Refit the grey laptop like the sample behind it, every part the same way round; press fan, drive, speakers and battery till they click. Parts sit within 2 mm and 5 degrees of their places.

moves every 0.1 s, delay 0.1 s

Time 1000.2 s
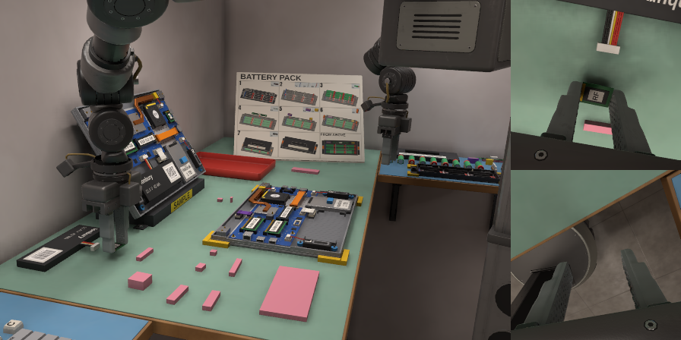C515 R596581582500600500552500585050e619484633 L443590460499600500535500594029e462478418

L525483526500513499500e496487516
L533491535500517499500e497495524
L538498540500519500500e497499533
L540500542500520500500e499504537
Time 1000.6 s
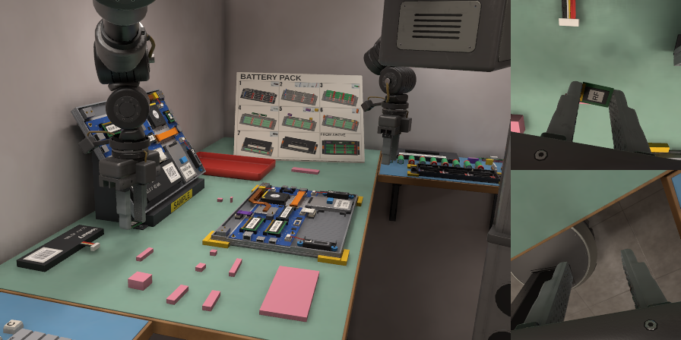C515 R596580582500600500552500585050e619484633 L453584471500600500552500586029e461475426

L541500541500520499500e500502540
L540499541500520499500e502502541
L540501541500520500500
L540500542500520500500
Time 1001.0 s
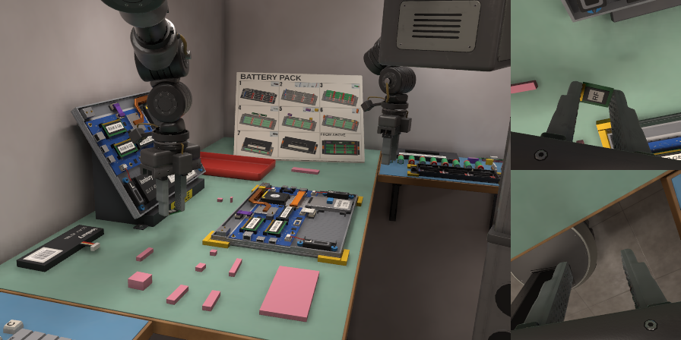C515 R596581582500600500552500585050e619484633 L469584488500600500573500568029e461477443

L540500542500520500500
L540500541500520500500
L540500541500520500500
L540500542500520500500
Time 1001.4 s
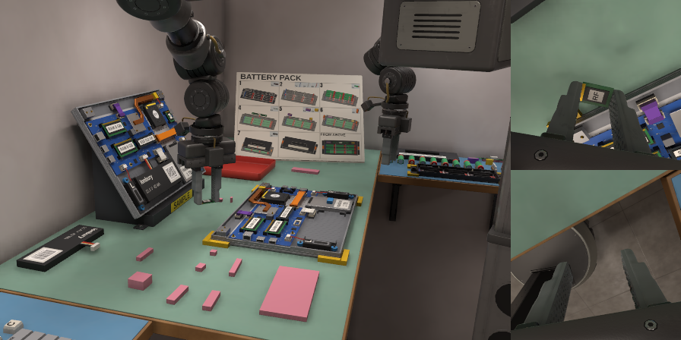C515 R596581582500600500552500585050e619484633 L484584505500600500589500546029e465479462

L539499542500520500500e521501549
L540499542500520499500e524500549
L540499542501520500500e527499548
L540500541501520500500
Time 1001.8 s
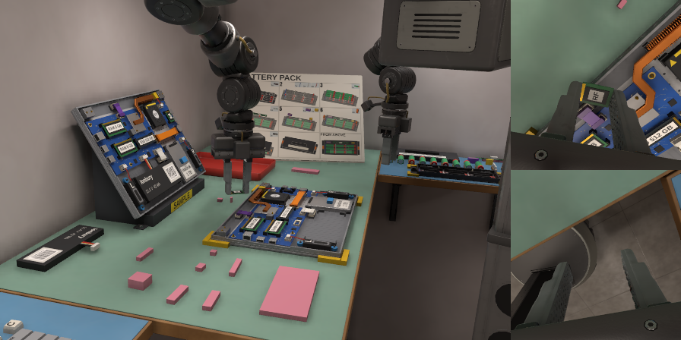C515 R596581582500600500552500585050e619484633 L499584521500600500598500520029e474480482

L539500541500520500500
L539500541500520500500
L539502540500520500500
L536507537500518500500
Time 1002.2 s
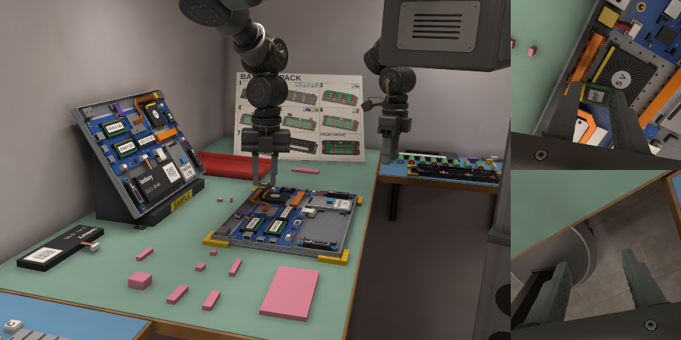C515 R596581582500600500552500585050e619484633 L515584538500600500600500492029e488480499

L529510530500515500500e532514524
L520508521501510500500e522515514
L511505512501506500500e512510506
hold
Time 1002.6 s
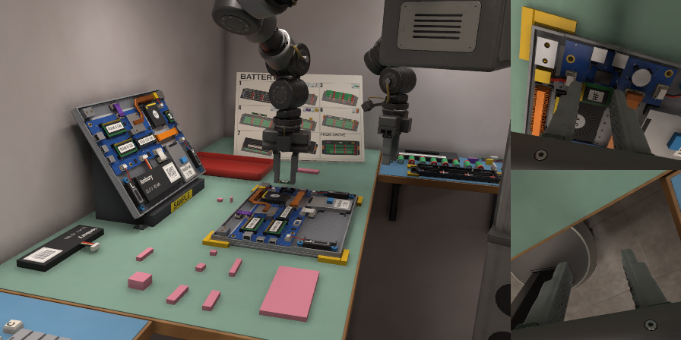C515 R596581582500600500552500585050e619484633 L525588549500600500597500474029e498485506

hold
hold
hold
L501504500
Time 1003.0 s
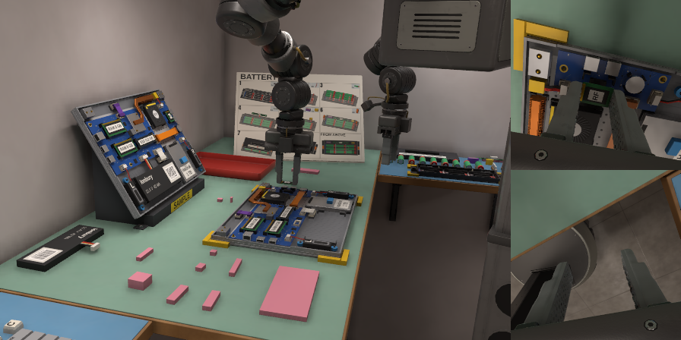C515 R596581582500600500552500585050e619484633 L526588550500600500596500473029e498485506

L501508500e502510498
L501509500e502513497
L500507499e500511496
L499505500e501508498
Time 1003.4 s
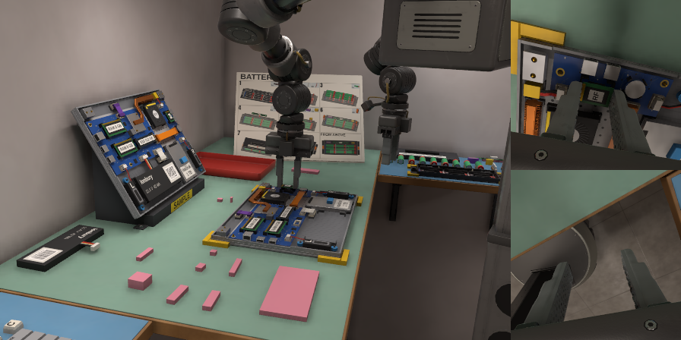C515 R596581582500600500552500585050e619484633 L526591550500600500596500473029e499489506

L500503500
L500501500
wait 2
L500501500
hold
L500501500500500500510
L500501500500500500506
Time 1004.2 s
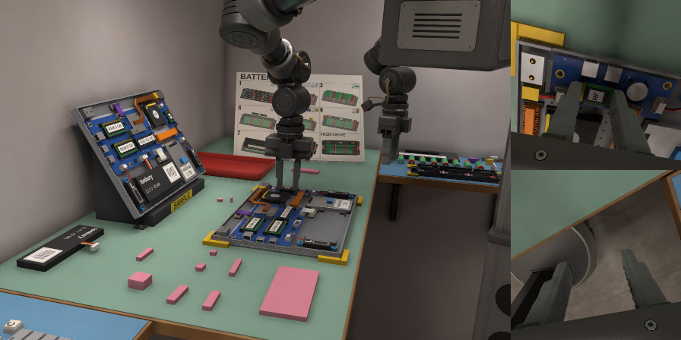C515 R596581582500600500552500585050e619484633 L526591550500600500596500473029e499490505

hold
hold
L500499500
L500496500
